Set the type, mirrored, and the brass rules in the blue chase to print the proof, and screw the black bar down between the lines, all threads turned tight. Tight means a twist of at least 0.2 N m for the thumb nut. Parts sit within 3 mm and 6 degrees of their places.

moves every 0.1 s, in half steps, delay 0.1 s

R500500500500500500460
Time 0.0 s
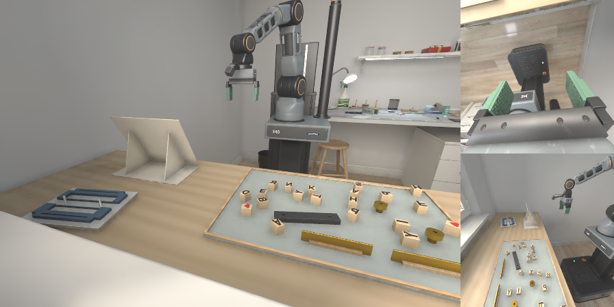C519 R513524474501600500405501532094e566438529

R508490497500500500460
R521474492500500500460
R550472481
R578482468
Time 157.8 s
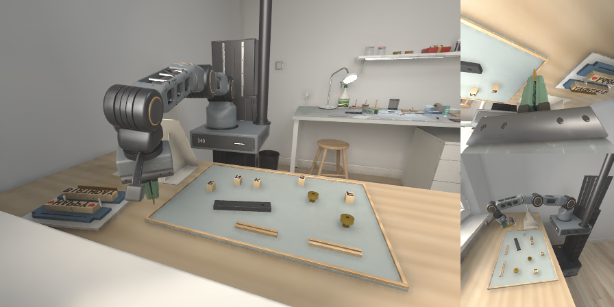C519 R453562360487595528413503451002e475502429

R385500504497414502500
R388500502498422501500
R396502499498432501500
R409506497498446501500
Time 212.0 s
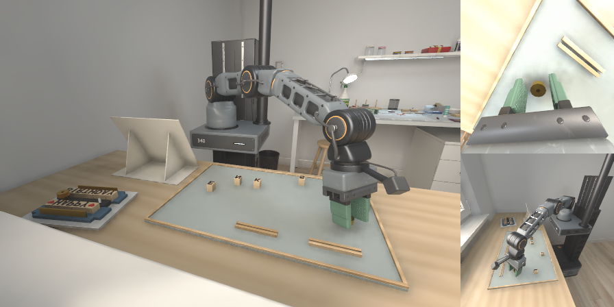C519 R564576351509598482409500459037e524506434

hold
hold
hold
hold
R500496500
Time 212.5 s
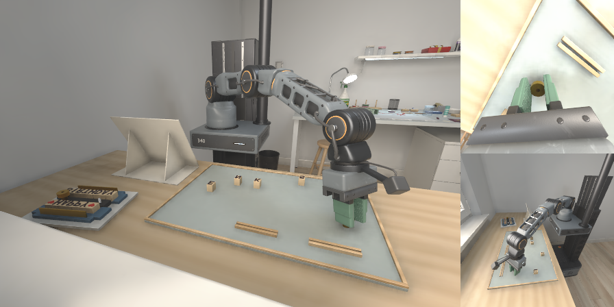C519 R564576351509598482409500459024e524506434

R500478500
R496454501500498500500
R476436505500492500500
R450432509500484500500
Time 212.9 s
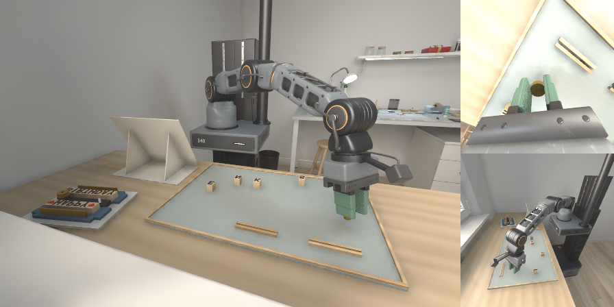C519 R562567351509598482410500456024e523497435

R416452514500474500500
R390480518501466502500
R380494518501462502500
R378498519500458500500
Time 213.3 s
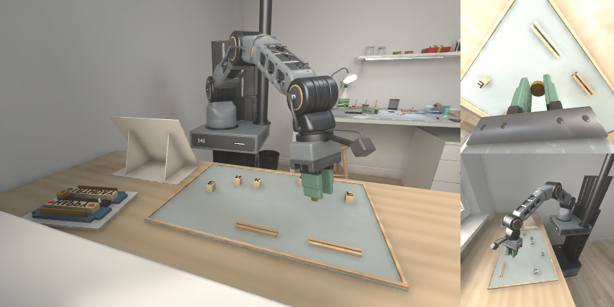C519 R540560355513598484423500436024e511479438

R378500522500454500500
R376500520501452502500
R381500519501450502500
R381500519501448502500
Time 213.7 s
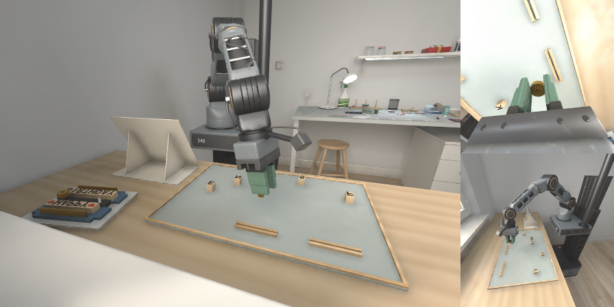C519 R513560359518598490450500413024e497472439

R376500520500448500500
R376500520500446500500
R378500519501446502500
R378500519501446502500
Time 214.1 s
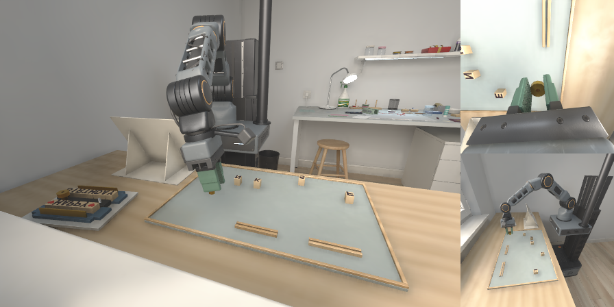C519 R489560363521598497484500401024e486471439

R376500520500448500500
R378500519498450501500
R376500520500450503500
R376500520501452502500
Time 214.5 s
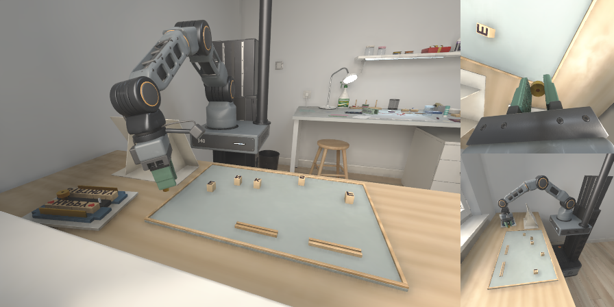C519 R458560369521598506528500404024e471476439

R378500519500458500500
R382500518500462500500
R394502517500468500500
R407506515500474503500
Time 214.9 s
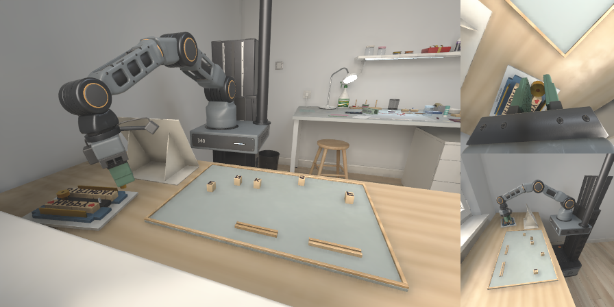C519 R433560373519598512554500416024e459485439

R428516510500482503500
R449526507500488500500
R471530504500492500500
R488526501
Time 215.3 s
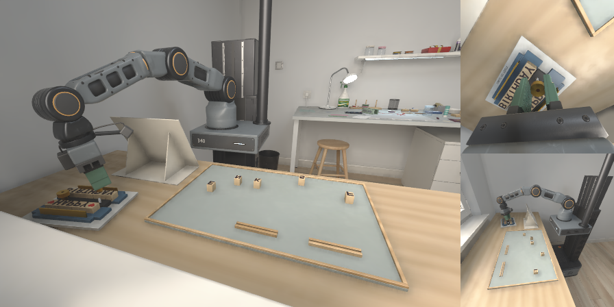C519 R421565375517598513563500422024e453494439

R500518500
R502510499
hold
hold
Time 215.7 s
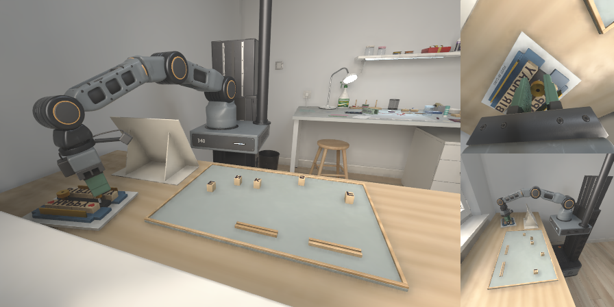C519 R421568375517598513563500423024e453495438

hold
R500502500
R500506500
R498508501
R500510500
R500510500
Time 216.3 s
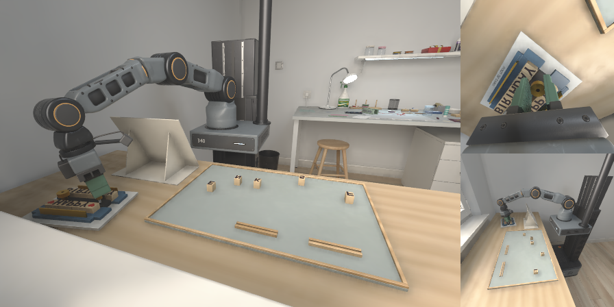C519 R420569375517598513563500423024e453496438

R500508500
R500504500
hold
hold
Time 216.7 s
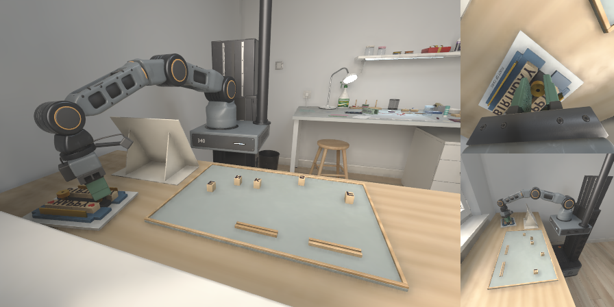C519 R420571375517598513563500423024e453497438

R501504502500498500510
hold
hold
hold
hold
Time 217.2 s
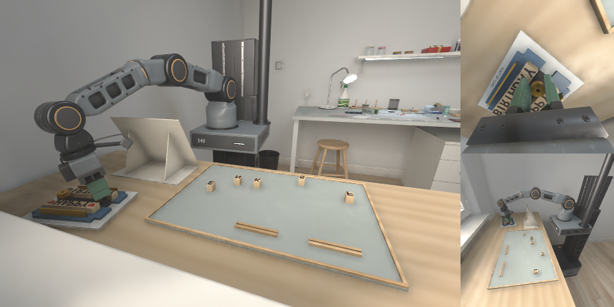C519 R421571375517598514564500423034e453497438

hold
R496500495493500510500
R491502491477500526500
R493500493474500529500
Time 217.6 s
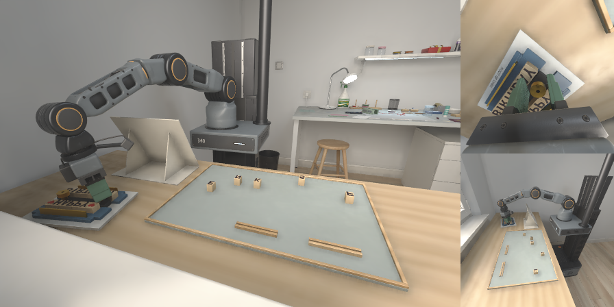C519 R420572374511599509564500423034e454490439

R495496496
R496498498498500504466
hold
R501500502
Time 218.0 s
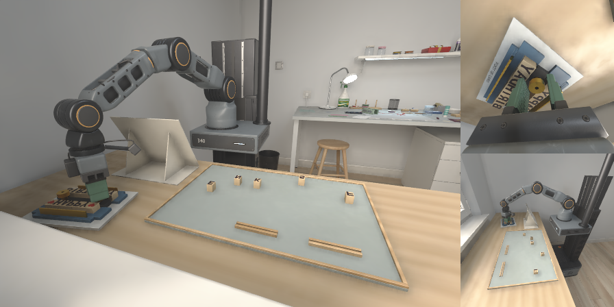C519 R419571373500600500564500423034e456485441

hold
hold
hold
hold
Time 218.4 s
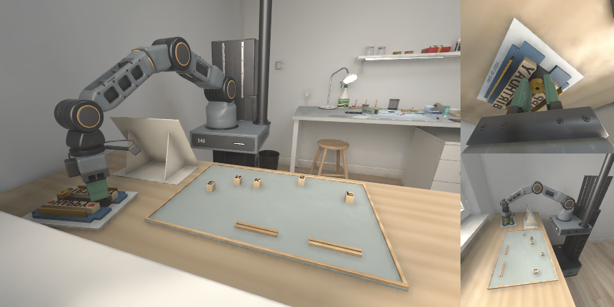C519 R419571374500600500564500423024e456485441

hold
R500500500500526500500
R500500500500570500500
R500500500500602500500
R500500500499610498500
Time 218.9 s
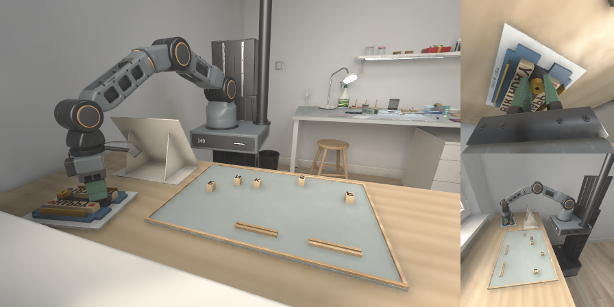C519 R419571373500600500533500406024e456485441

R500500500499610498500
R500500500500610500500
R500500500500610500500
R500500500499610498500
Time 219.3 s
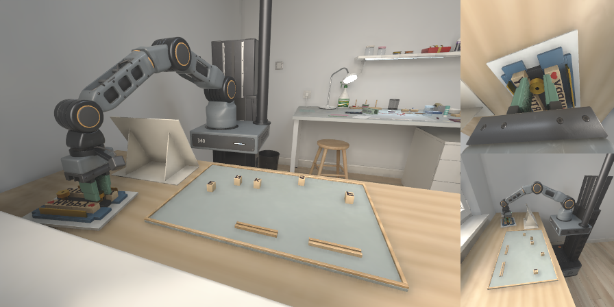C519 R419571373500600500451500413024e456485441

R500500500499610498500
R500500500500610500500
R500500500500610500500
R500500500499610498500
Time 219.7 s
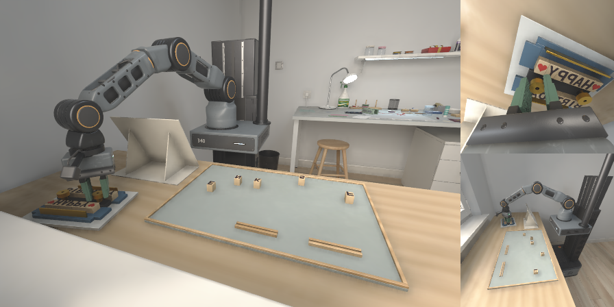C519 R419571373500600500402500478024e456485441

R500500500499610498500
R500500500500610500500
R500500500500610500500
R500500500499610498500
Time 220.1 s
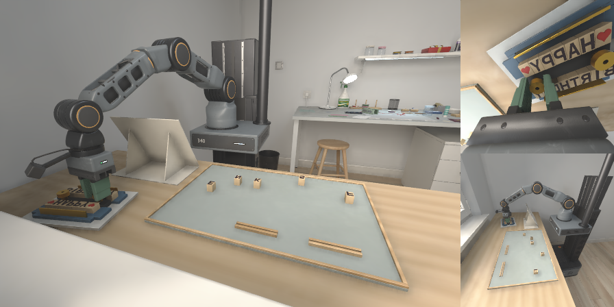C519 R419572373500600500419500559024e456486441

R500500500499610498500
R500500500500608500500
R500500500500610500500
R500500500497610500500
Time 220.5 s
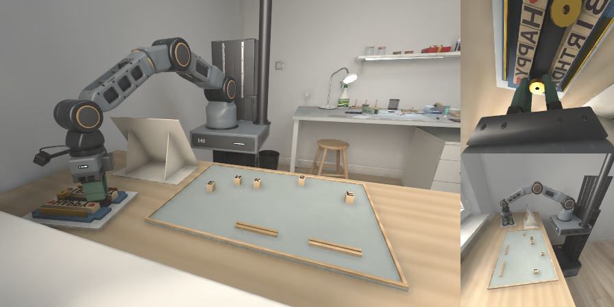C519 R419572373500600501490499599024e456486440

R500500500497610500500
R500500500499610498500
R500500500499610498500
R500500500500612500500
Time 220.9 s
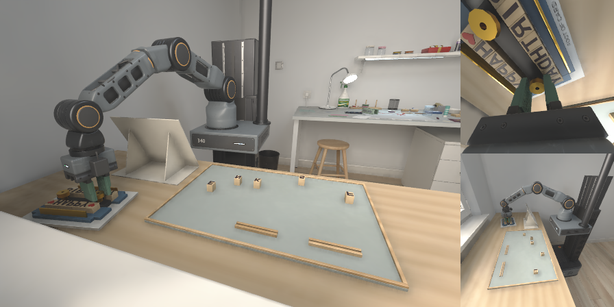C519 R419572374501600500559499580024e456485441

R500500500500612500500
R500500500498610501500
R500500500500586500500
R500500500500542500500
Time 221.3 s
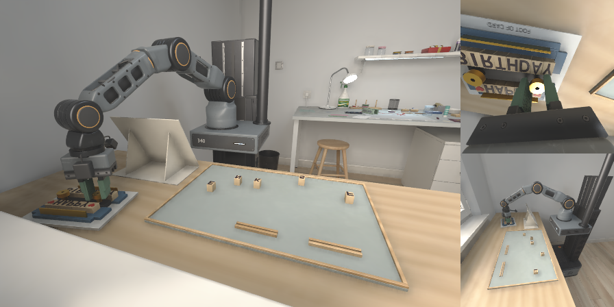C519 R419572374500600500600500501024e456485441

hold
hold
R500500500500500500510
R500500500500500500508
hold
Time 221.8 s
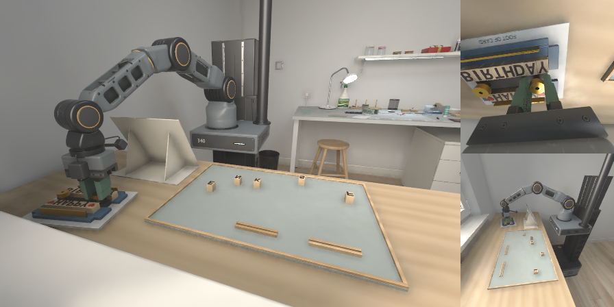C519 R419572374500600500600500490024e456485441

hold
R500500500500492500500
R500500500500452500500
R500500500500410500500
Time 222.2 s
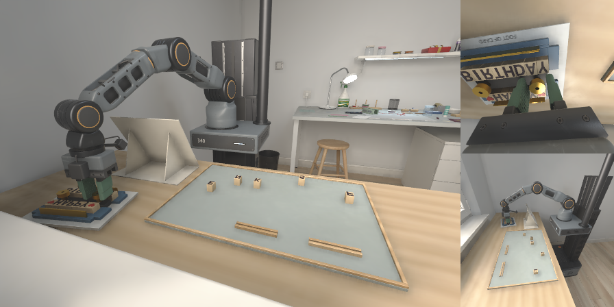C519 R419572374500600500600500493032e456485441

R500500500500394500500
R500500500500390500500
R500500500500390500500
R500500500500388500500
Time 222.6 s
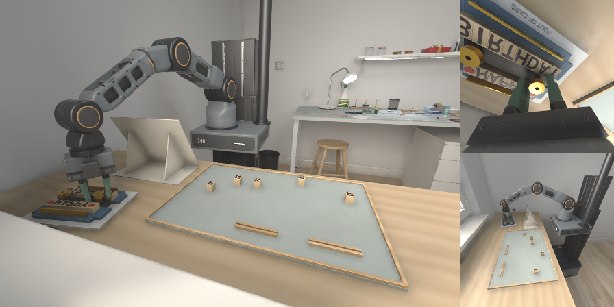C519 R419572374500600500571499570032e456485441

R500500500500388500500
R500500500500390500500
R500500500500390500500
R500500500500388500500
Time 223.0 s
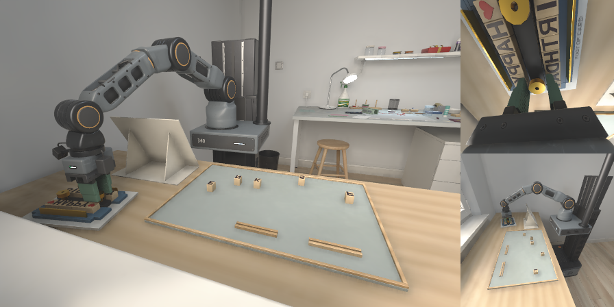C519 R419572374501600500495500600032e456485441

R500500500500388500500
R500498500500390500500
R500500500498390501500
R500500500498388501500
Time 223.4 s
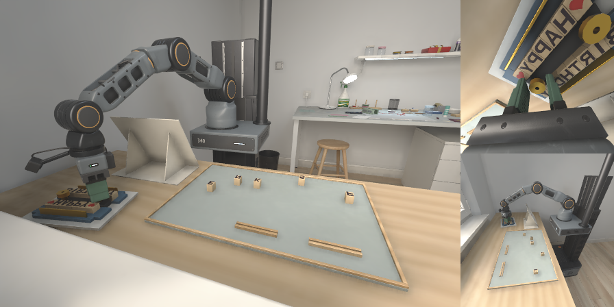C519 R419572373501600500421501562032e456485441

R500500500501390502500
R499498498501392502500
R500500500500390500500
R500500500500390500500
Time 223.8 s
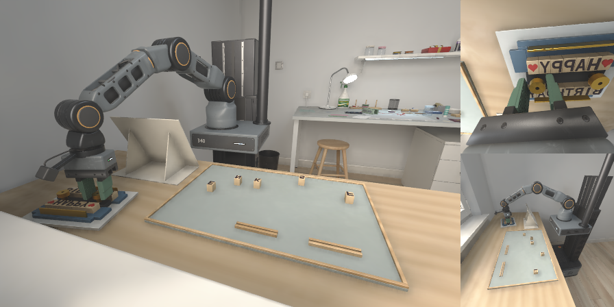C519 R419572373500600500400500492032e456485441

R500500500501390502500
R500500500501388502500
R500500500500388500500
R500500500500390500500
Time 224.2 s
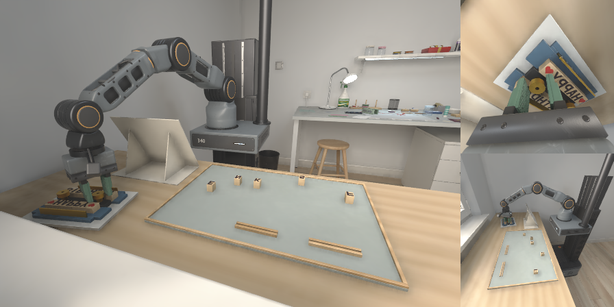C519 R419572373500600500440500420032e456485441

R500500500500390500500
R500500500500390500500
R500500500498390501500
R500500500498398501468
